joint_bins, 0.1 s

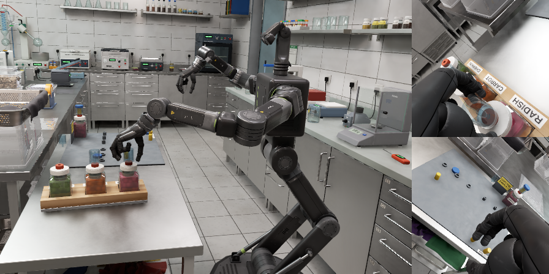R joints 81 80 -51 119 -92 83 -155, 399 -337 303, 0 0 -100, 97 25 0, 30, tips 15 25 125, 24 69 126, 6 69 125, -10 40 66, -21 39 60. L joints 75 54 -66 76 72 -59 15, 617 359 161, 4 -7 -100, -99 11 -5, 52, tips 15 -13 124, 24 -81 125, 6 -80 125, -10 -40 64, -22 -40 56. Torso joints 337. Base. Camera 455 1611 585, -8 -96 -26, -100 7 5

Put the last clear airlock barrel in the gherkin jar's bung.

128 128 128 128 128 128 128 80 128 128 128 128 128 128 128 128 128 128 128 128 128 128 128 129 128 128 128 128 127 128 139 128 128 128 128 128 128 128 128 128 128 128 128 128 128 129 128 128 128 128
